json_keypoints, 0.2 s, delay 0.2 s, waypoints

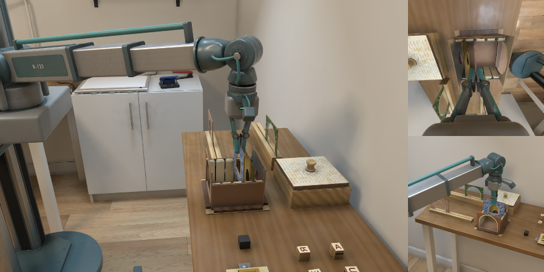R 719 -394 140, -1 0 -100, -100 -1 1, 1. Base. Camera 563 -1112 501, 9 91 -41, 100 -10 -1
{"arm": {"points": [719.5, -394.1, 260.4, 729.3, -394.1, 140.4, 708.1, -394.3, 140.5]}, "base": [0.0, 0.0, 0.000]}

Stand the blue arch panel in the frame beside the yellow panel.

{"arm": {"points": [718.7, -394.2, 224.4, 728.8, -394.3, 104.4, 708.8, -394.3, 104.4]}, "base": [-0.5, 0.0, 0.000]}
